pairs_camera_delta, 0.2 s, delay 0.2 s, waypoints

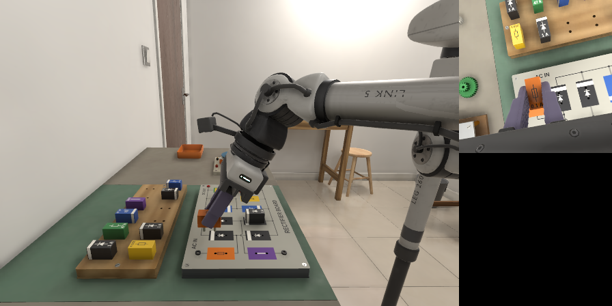R -33 108 398, -50 83 24, -2 -29 96, 19. Base. Camera 307, 1 -96 -29

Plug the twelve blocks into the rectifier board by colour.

position x=+17 y=+22 z=-6 rotation rx=+0.0 ry=+0.1 rz=-0.3 grip=-19 | base forward=+0 left=+0 turn_left=+0.0
